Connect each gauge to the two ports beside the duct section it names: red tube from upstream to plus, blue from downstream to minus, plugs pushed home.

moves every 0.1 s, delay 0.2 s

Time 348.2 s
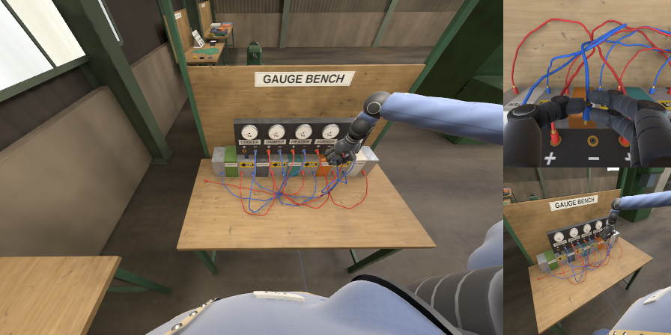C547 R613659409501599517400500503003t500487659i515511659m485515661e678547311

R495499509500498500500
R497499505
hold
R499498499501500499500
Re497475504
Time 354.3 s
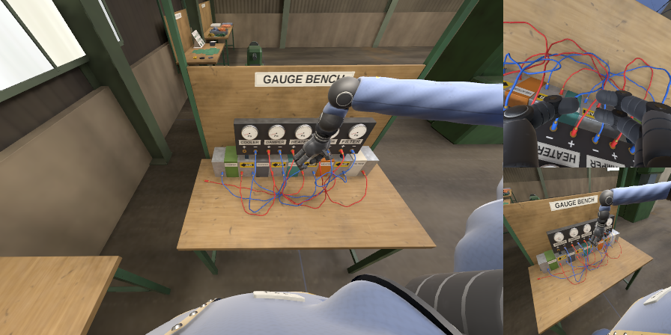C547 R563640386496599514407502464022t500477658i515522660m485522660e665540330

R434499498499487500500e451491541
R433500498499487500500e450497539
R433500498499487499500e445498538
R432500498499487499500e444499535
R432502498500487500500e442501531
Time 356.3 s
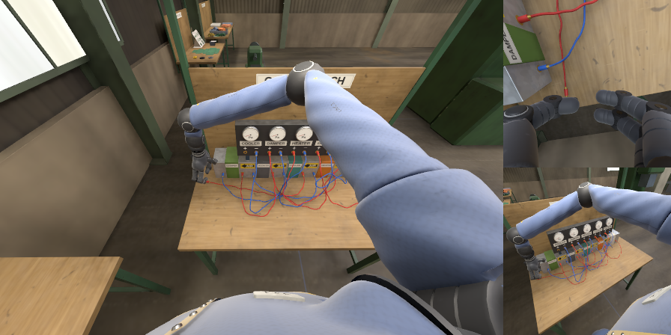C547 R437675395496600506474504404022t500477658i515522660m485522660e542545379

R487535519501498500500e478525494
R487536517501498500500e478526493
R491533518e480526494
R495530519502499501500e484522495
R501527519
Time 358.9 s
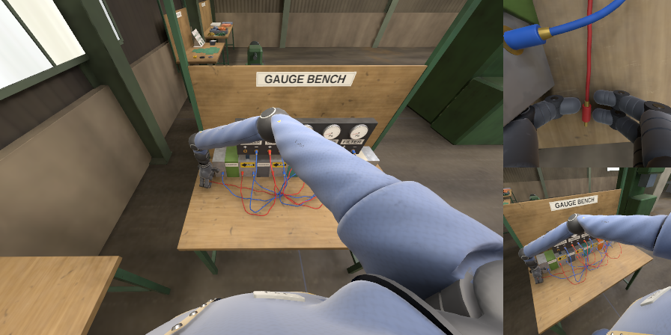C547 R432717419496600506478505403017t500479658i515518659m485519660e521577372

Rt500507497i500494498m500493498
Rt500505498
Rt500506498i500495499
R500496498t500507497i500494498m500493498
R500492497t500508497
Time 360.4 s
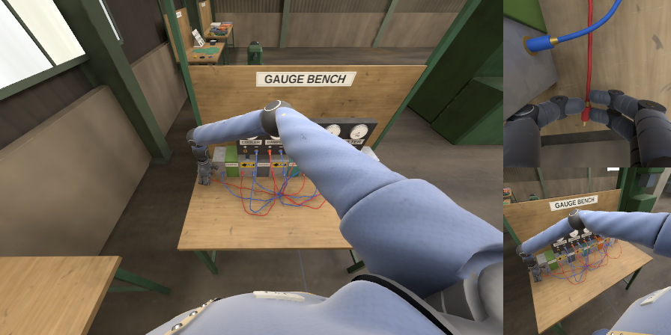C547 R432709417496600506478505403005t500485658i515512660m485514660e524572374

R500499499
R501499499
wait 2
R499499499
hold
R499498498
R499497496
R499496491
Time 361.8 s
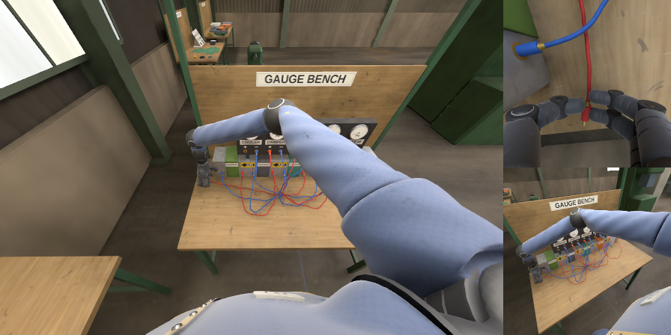C547 R432707411496600507476506403005t500485658i515512660m485514660e527570375

R515472464499510501500t500506497i500496498m500494497
R521468466499512501500t500507497i500495498m500493497
R526464468499514501500t500508495i500494497m500492496e534483506
R530463472499517501500t500509495i500494497m500491496
R534461477499520501500t500510494i500493496m500490495
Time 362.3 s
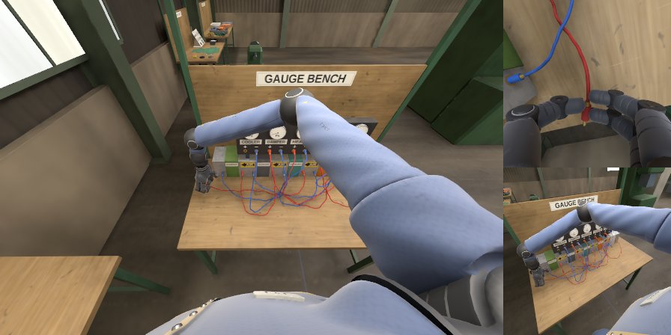C547 R440692391495600508460505408004t500486659i515511660m485513660e545561379

R537461481499521502500t500511494i500493496
R539463487500522502500e541481500
R539465493500524502500i500493496m500489495e536466500
R537468500500525501500
R535473507500525501500e534479496
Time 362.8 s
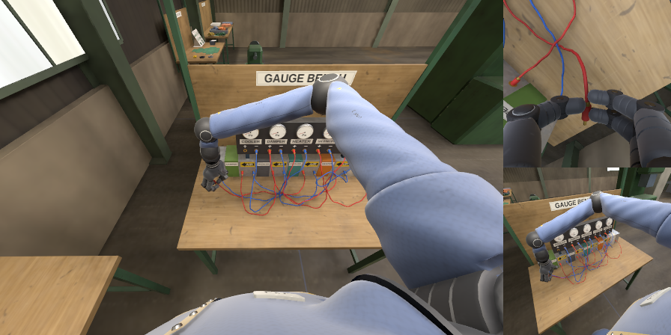C547 R460672381494599511428504430003t500486659i515510659m485514660e567549380

R533477514500525502500e531477496
R531482520500524502500e523472495
R526485525501522501500e518479496
R523493526501519500500e519493496
R519494528501515500500
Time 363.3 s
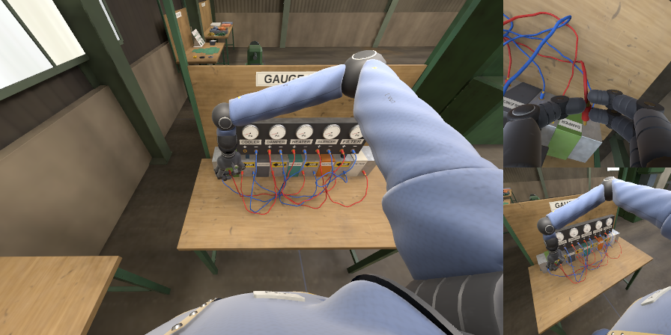C547 R478660389496599515405501469003t500486659i515510659m485513660e582536378

R516498529501512500500t500510495i500494497m500490496
R513501529501509500500t500506496i500497498m500493497
R511503527501506500500t500505497m500494498
R509502524501505500500i500497498m500493497
R506502519501504500500
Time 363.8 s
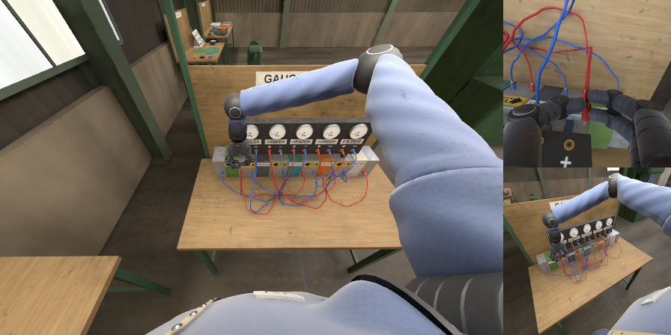C547 R487659403499599516400500492003t500486659i515510660m485513661e587536377

R504501512501502500500e501501500
R502500506501501500500
R500499503
hold
hold
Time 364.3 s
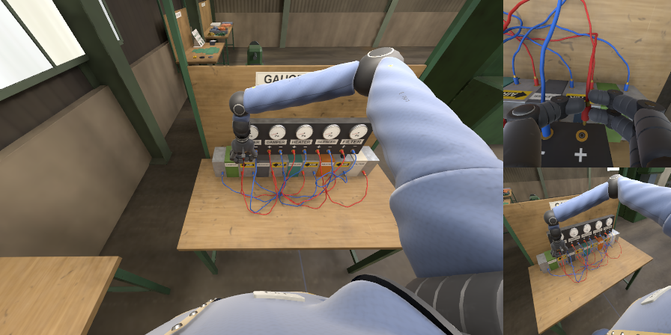C547 R490661413500598517400500498004t500486659i515511660m485513661e589537377

hold
hold
hold
R498498498
hold
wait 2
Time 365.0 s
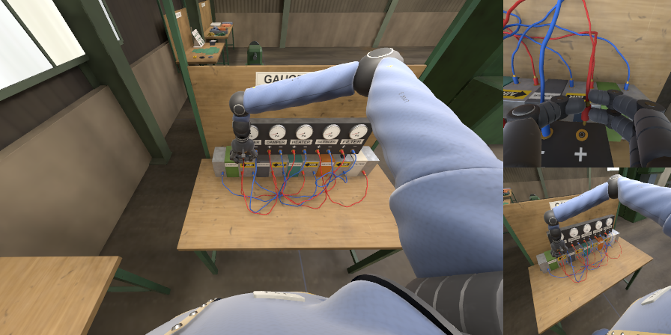C547 R490661413500598518400500498004t500486659i515511660m485513661e588537377

R500498501
R501498504500499500500
R502498507500498500500
R502498508500497500500
R502498506500497500500
R501498505500498500500
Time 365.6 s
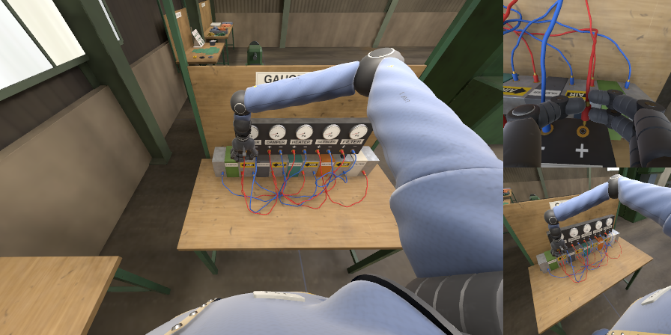C547 R491661416499598518400500495004t500486659i515511660m485513661e589537376

R500498505
R499498505
R498498504
R498497503
R499497502
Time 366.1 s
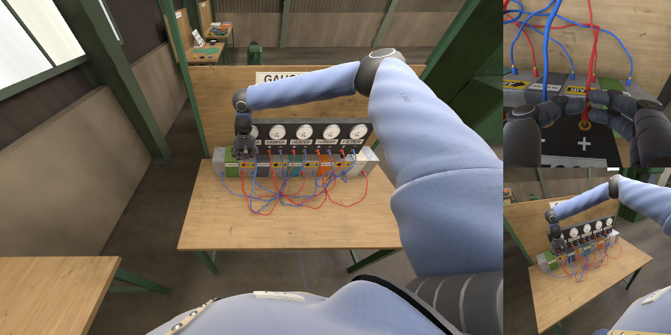C547 R491661420499598517400500494004t500486659i515511660m485513661e589537376

R500496502
R500496502t500507496i500496498m500493497
R499496502t500508495i500495497m500492496
R499497502t500509495i500494497m500491496
Rt500510494i500493496m500490495
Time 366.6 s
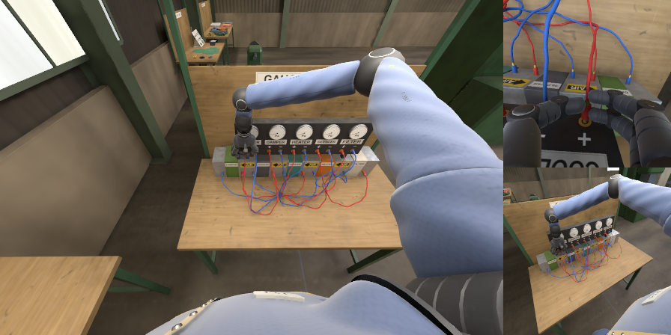C547 R492660421499599517400500494004t500486659i515511660m485513661e589537377

Rt500511493i500493496m500489494
Rt500512493i500492496
Rt500514491i500491495m500487493
R499498503t500520486i500486491m500482489
R499498505t500521485i500485491m500480489
R499498505m500480488
R499498505t500522484
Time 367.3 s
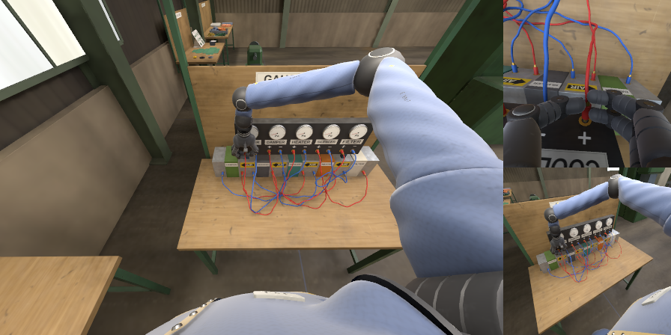C547 R491660421499598517400500494002t500486659i515509659m485514661e589537377

R499498506
R499498508
R499498509
R499498508
hold
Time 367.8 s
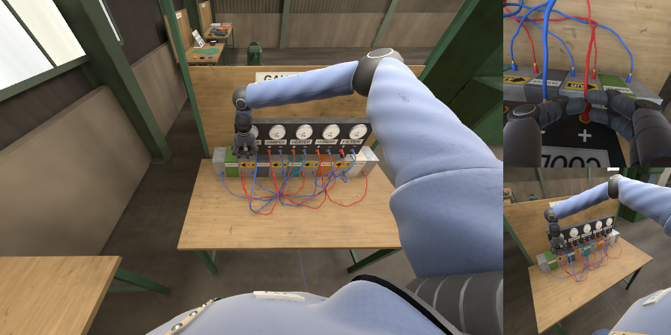C547 R491660424499598517400500494001t500487659i515508659m485514661e588537378

R499497507
hold
hold
hold
hold
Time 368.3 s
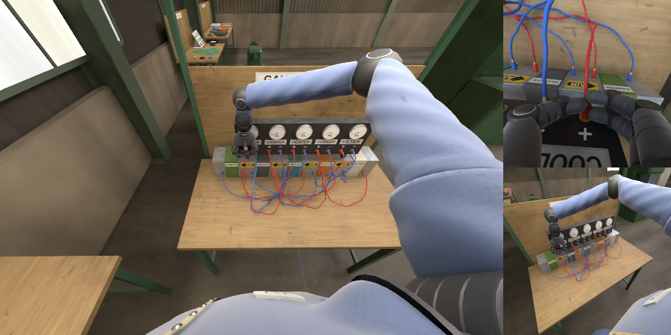C547 R491660424499599517400500494002t500487659i515508659m485514661e588538378

R499497504
R499498502t500521485
R499498500t500515489i500492494m500486492
R499498499t500501497i500504499m500498497
Rt500491500i500513501m500507499e499498500
Rt500490501i500513501m500509499
R500497498t500489501i500512501m500510500
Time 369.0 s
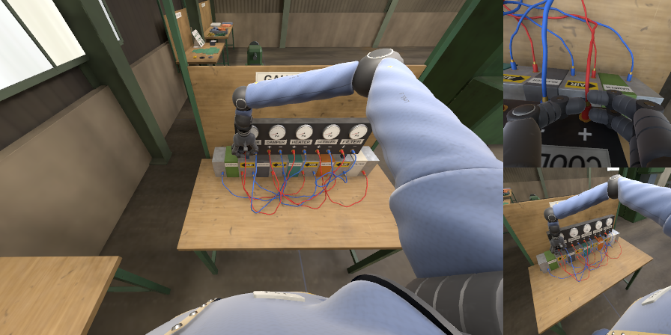C547 R491660423499598517400500494004t500486659i515511659m485514660e588537377

Rt500495500i500505501m500505501
R499496498t500499499m500501500
R499495498i500499500
R499492497i500499500m500499500
R499488496t500501500
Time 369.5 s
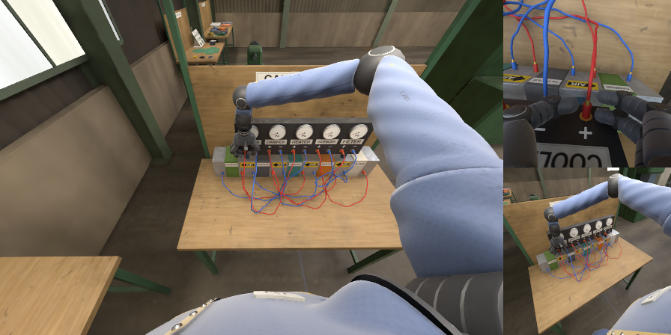C547 R492659423499598517400500494024t500476659i515523660m485523660e589536376

R499484492
R499482487t500496500i500504500m500505500
R499481479t500487501i500513501m500513501
R499479471e506489497
R499478464i500510501m500509501e506483496
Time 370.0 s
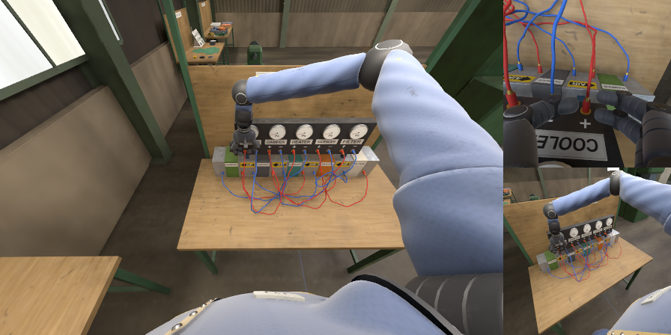C547 R492651418499598518400500494031t500473659i515526660m485526660e591531375

R499478460t500496501e501471495
R499476458e502469494
R499475458e502474494
R499475458e499464491
R499474457e498465491
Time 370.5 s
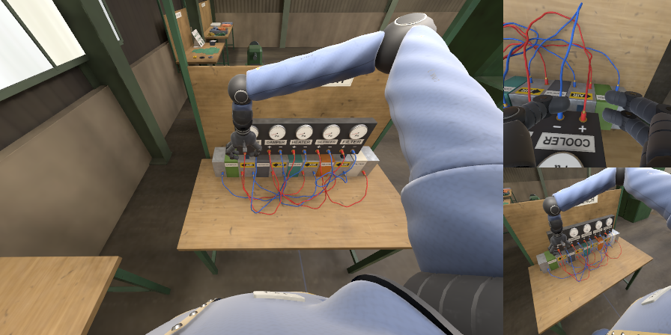C547 R492639397499598518400500494049t500463660i515535661m485535661e593517373

R499473457e501474492
R498473457e502480493
R499473457e502482493
R499474459e500480493
R498478464e495469489
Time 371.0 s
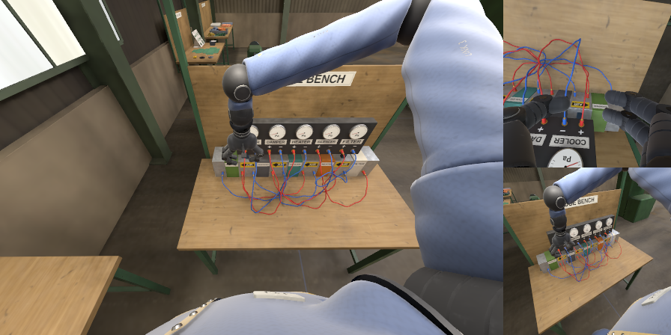C547 R492626377498598518400500494049t500463660i515535661m485535661e593503369

R498483471e494468488
R498488480e498483493
R498492489e501494497
R499497496
hold
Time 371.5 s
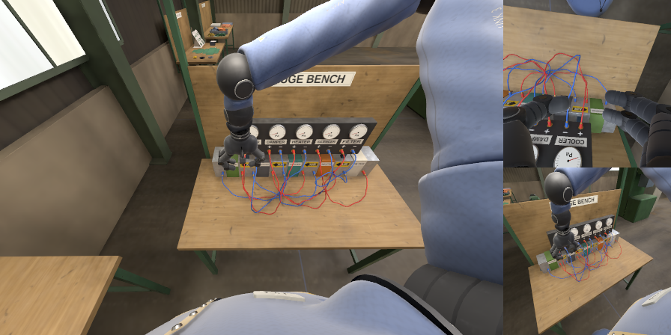C547 R492617363499598518400500494049t500463660i515535661m485535661e590489365

hold
hold
hold
hold
hold
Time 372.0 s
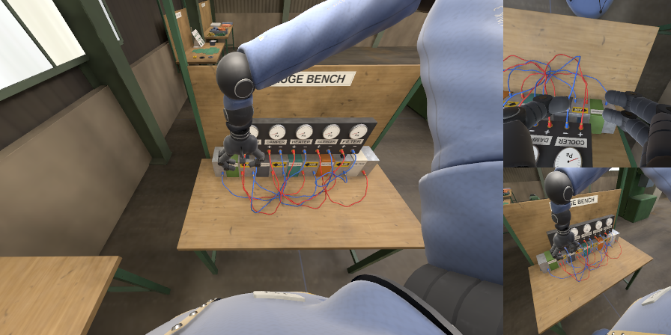C547 R492617362499598517400500494049t500463660i515535661m485535661e589489364

R499498498
hold
hold
hold
hold
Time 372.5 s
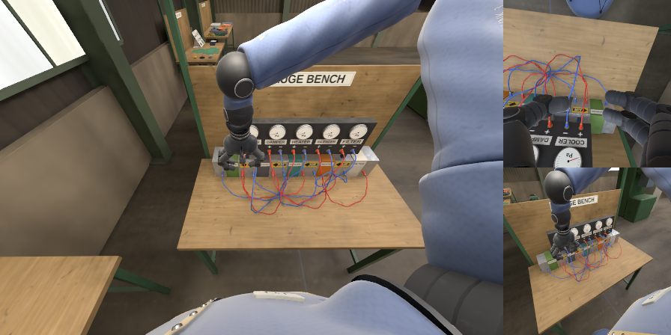C547 R492617362499598517400500494049t500463660i515535661m485535661e589488364

hold
hold
hold
hold
hold
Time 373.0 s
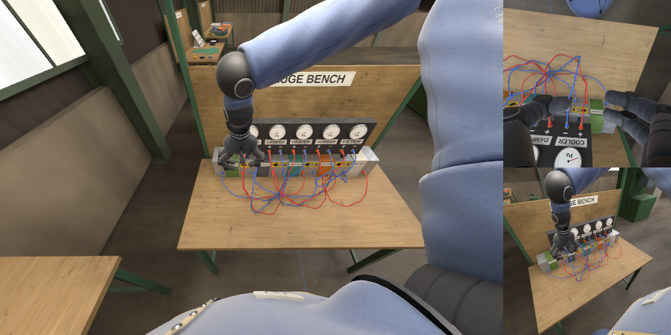C547 R492617362499598517400500494049t500463660i515535661m485535661e589488364

done
